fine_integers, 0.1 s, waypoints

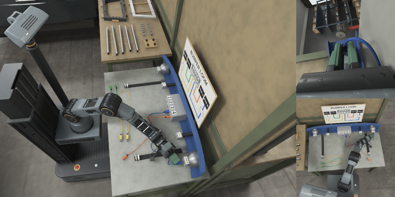R 625 -358 51, 50 -86 -5, -1 5 -100, 13. Base. Camera 401 -647 1092, 10 57 -81, 99 -13 3
62528,-35801,5140,-5184,19734,-18710,1271,0,0,0

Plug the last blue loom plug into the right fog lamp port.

63754,-35700,4816,-5137,19739,-18739,0,2,0,6
